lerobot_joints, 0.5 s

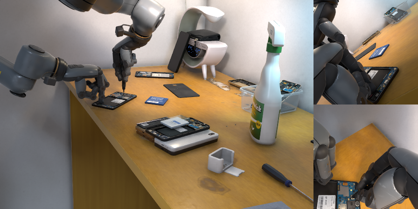R joints 33 44 -47 87 83 -58 -53, 552 -141 64, 0 -1 -100, 15 99 -1, 0, tips 17 38 123, 24 53 124, 6 55 124, -14 43 56. L joints 10 1 -66 65 -66 -46 97, 464 -154 16, 46 -13 -88, -85 23 -48, 0, tips 23 -44 81, 23 -40 120, 6 -44 75, -13 -40 67. Torso joints 722. Base. Camera -174 -1048 377, 65 68 -32, 73 -68 4
{"right_j1.pos": 33.4, "right_j2.pos": 44.0, "right_j3.pos": -47.0, "right_j4.pos": 86.9, "right_j5.pos": 83.4, "right_j6.pos": -57.6, "right_j7.pos": -53.0, "right_grip.pos": 0, "right_thumb_x.pos": 16.8, "right_thumb_y.pos": 38.3, "right_thumb_z.pos": 122.6, "right_index_x.pos": 24.1, "right_index_y.pos": 53.2, "right_index_z.pos": 123.8, "right_middle_x.pos": 5.6, "right_middle_y.pos": 55.4, "right_middle_z.pos": 124.3, "right_ring_x.pos": -13.6, "right_ring_y.pos": 43.1, "right_ring_z.pos": 56.3, "left_j1.pos": 10.5, "left_j2.pos": 1.2, "left_j3.pos": -66.0, "left_j4.pos": 65.3, "left_j5.pos": -66.2, "left_j6.pos": -45.5, "left_j7.pos": 97.5, "left_grip.pos": 0, "left_thumb_x.pos": 23.5, "left_thumb_y.pos": -44.0, "left_thumb_z.pos": 80.6, "left_index_x.pos": 22.9, "left_index_y.pos": -39.7, "left_index_z.pos": 120.1, "left_middle_x.pos": 5.6, "left_middle_y.pos": -43.7, "left_middle_z.pos": 75.1, "left_ring_x.pos": -13.1, "left_ring_y.pos": -40.5, "left_ring_z.pos": 66.6, "t1.pos": 722.1, "forward.pos": 0.0, "left.pos": 0.0, "turn_left.pos": 0.0}

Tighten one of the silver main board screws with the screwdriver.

{"right_j1.pos": 13.6, "right_j2.pos": 35.8, "right_j3.pos": -40.3, "right_j4.pos": 100.1, "right_j5.pos": 21.0, "right_j6.pos": -51.7, "right_j7.pos": 25.4, "right_grip.pos": 0, "right_thumb_x.pos": 17.8, "right_thumb_y.pos": 60.9, "right_thumb_z.pos": 112.8, "right_index_x.pos": 24.1, "right_index_y.pos": 45.5, "right_index_z.pos": 120.1, "right_middle_x.pos": 5.6, "right_middle_y.pos": 38.5, "right_middle_z.pos": 114.4, "right_ring_x.pos": -13.5, "right_ring_y.pos": 43.2, "right_ring_z.pos": 56.3, "left_j1.pos": 10.8, "left_j2.pos": 1.0, "left_j3.pos": -66.0, "left_j4.pos": 64.1, "left_j5.pos": -66.2, "left_j6.pos": -45.4, "left_j7.pos": 97.8, "left_grip.pos": 0, "left_thumb_x.pos": 23.5, "left_thumb_y.pos": -43.9, "left_thumb_z.pos": 79.9, "left_index_x.pos": 22.9, "left_index_y.pos": -35.9, "left_index_z.pos": 118.2, "left_middle_x.pos": 5.6, "left_middle_y.pos": -43.6, "left_middle_z.pos": 75.6, "left_ring_x.pos": -13.1, "left_ring_y.pos": -40.5, "left_ring_z.pos": 66.5, "t1.pos": 720.8, "forward.pos": 0.0, "left.pos": 0.0, "turn_left.pos": 0.0}
